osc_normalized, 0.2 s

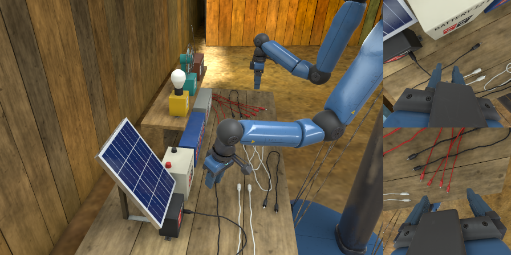R 404 -400 154, 0 0 -100, 0 -100 0, 94. L 552 362 109, 20 -15 -97, -60 -80 0, 28. Base. Camera 488 1118 769, 15 -84 -51, -99 -17 -1

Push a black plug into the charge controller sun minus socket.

[0.000, 0.000, 0.000, 0.000, 0.000, 0.000, -1.00, -0.004, -0.191, -0.013, -0.003, 0.010, -0.326, 0.40, 0.000, 0.000, 0.000]
